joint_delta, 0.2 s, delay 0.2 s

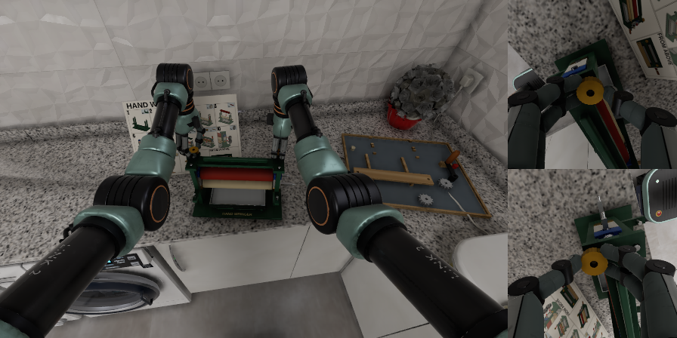R joints 60 -16 45 -8 -105 -155, 661 -80 236, 0 0 -100, -97 23 0, 19, tips 0 -19 145, 12 16 146, -12 19 146. L joints 58 -5 49 -3 -108 155, 672 190 236, 0 0 -100, 88 -48 0, 21, tips 0 19 145, 12 -19 146, -12 -19 147. Torso joints 898. Base. Head 0 49. Camera 135 1 756, 66 0 -75, 0 -100 0

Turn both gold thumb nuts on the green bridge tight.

R503502493502502981485t500510496i500493498m500489497 L498499504500500017485t500490496i500507498m500508498 B500500500 E499500
